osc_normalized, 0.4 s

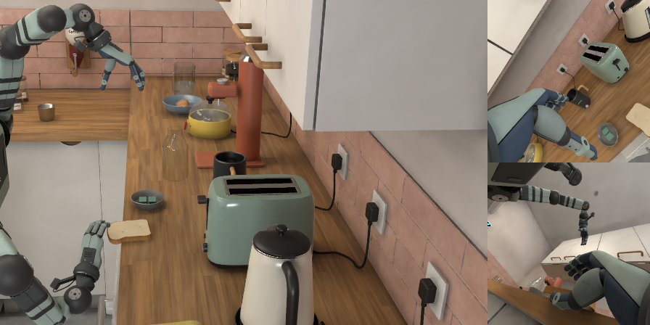R 392 -128 7, 32 94 -8, 3 8 100, 43, tips 13 12 104, 18 67 105, 3 67 105, -10 68 102. L 460 -16 383, 0 0 -100, -100 0 0, 81, tips 13 10 103, 18 -89 104, 3 -89 105, -11 -90 102. Camera 525 -1708 869, 14 91 -38, 99 -14 4

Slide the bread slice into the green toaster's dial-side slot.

[0.196, 0.072, 0.023, 0.000, 0.000, 0.000, 0.42, 0.001, 0.069, 0.003, 0.000, -0.070, 0.003, 0.000, -0.070, 0.000, 0.000, -0.071, 0.000, 0.002, 0.001, 0.000, 0.000, 0.000, 0.000, -1.00, 0.000, 0.000, 0.000, 0.000, 0.000, 0.000, 0.000, 0.000, 0.000, 0.000, 0.000, 0.000]
